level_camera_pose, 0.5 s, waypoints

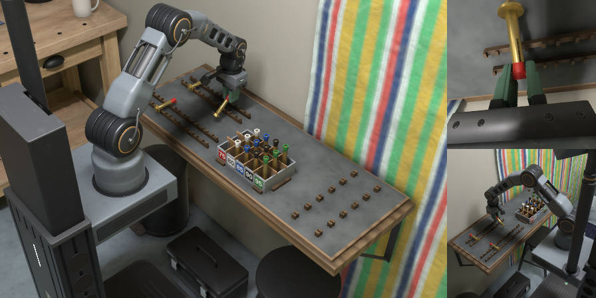R 36 1128 1601, 0 100 0, -66 0 75, 16. Base. Camera 1216, 1 65 76, 100 -1 0
R509782650500600500434500575016 B500500500

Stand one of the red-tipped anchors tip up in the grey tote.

R504782645500600499434500575014
